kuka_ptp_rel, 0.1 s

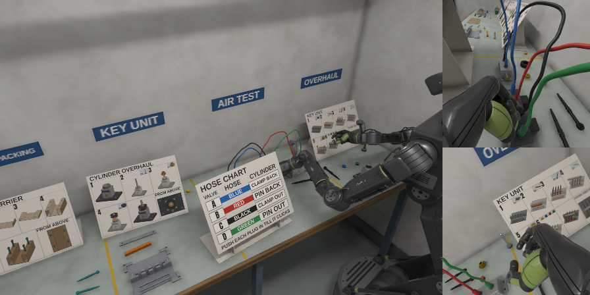R joints 42 27 -67 120 -12 -87 142, 515 -37 205, 65 57 -49, 65 -76 -2, 12, tips 17 28 107, 17 66 108, 6 44 74, -10 40 66, -21 39 60. L joints 35 26 -37 81 -13 -77 131, 641 315 93, 70 -7 -71, -10 -100 0, 0, tips 21 -43 80, 18 -44 123, 7 -43 75, -10 -40 66, -22 -39 60. Torso joints 472. Base. Camera -249 1278 1055, 69 -50 -52, -61 -79 -5

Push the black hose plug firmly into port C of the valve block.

R: GRIP(11.9)
L: PTP_REL {A1 -0.13, A2 0.02, A3 0.01, A4 0.00, A5 -0.08, A6 0.09, A7 0.09}
